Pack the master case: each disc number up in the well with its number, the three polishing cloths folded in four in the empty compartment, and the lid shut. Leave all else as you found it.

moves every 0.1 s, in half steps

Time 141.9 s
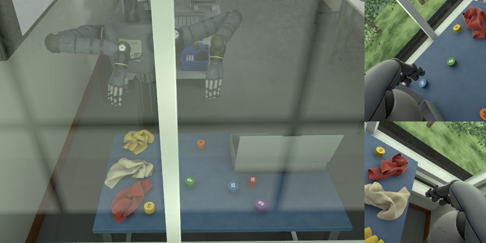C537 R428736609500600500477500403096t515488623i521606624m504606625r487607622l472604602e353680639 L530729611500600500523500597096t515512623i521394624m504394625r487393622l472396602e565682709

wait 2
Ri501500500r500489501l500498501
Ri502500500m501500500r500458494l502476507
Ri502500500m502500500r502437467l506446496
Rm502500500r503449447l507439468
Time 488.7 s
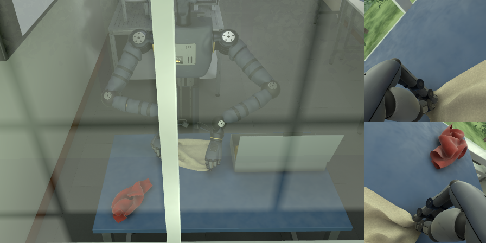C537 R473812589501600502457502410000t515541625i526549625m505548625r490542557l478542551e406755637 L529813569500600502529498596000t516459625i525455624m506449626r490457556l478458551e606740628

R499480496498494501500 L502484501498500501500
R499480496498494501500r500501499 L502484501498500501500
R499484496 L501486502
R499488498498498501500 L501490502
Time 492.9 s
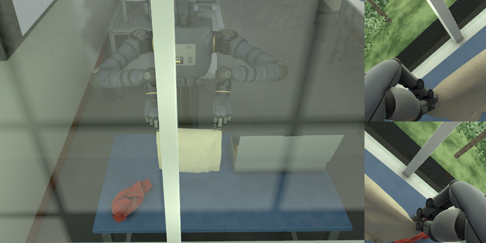C537 R473741556500600500508500400000t515542625i526548625m505548625r490543556l478542551e403716619 L535741557500600500510500600000t516459625i525455624m506449626r490457556l478458551e608710619

hold
hold
hold
hold
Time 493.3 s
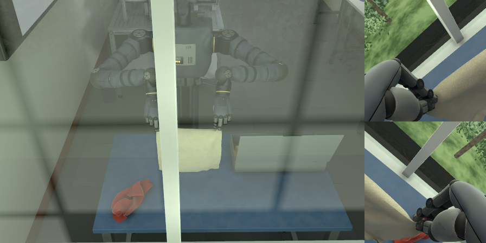C537 R473742556500600500508500400000t515542625i526548625m505548625r490543556l478542551e403716619 L535742557500600500510500600000t516459625i525455624m506449626r490457556l478458551e608710619

hold
hold
hold
hold
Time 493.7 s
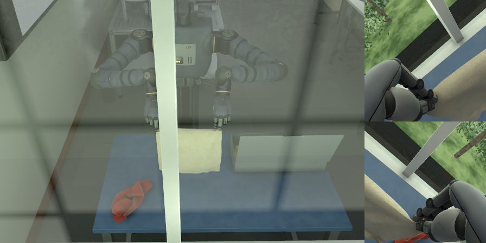C537 R473742556500600500508500400000t515542625i526548625m505548625r490543556l478542551e403716619 L535742557500600500510500600000t516459625i525455624m506449626r490457556l478458551e608710619

hold
hold
hold
hold
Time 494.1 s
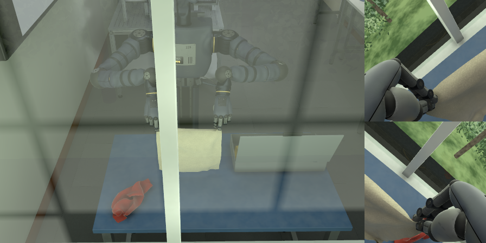C537 R473742556500600500508500400000t515542625i526548625m505548625r490543556l478542551e403716619 L535742557500600500510500600000t516459625i525455624m506449626r490457556l478458551e608710619

hold
hold
hold
hold
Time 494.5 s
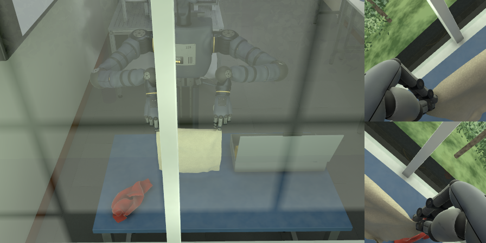C537 R473742556500600500508500400000t515542625i526548625m505548625r490543556l478542551e403716619 L535742557500600500510500600000t516459625i525455624m506449626r490457556l478458551e608710619

hold
hold
hold
R499504477 L499506475
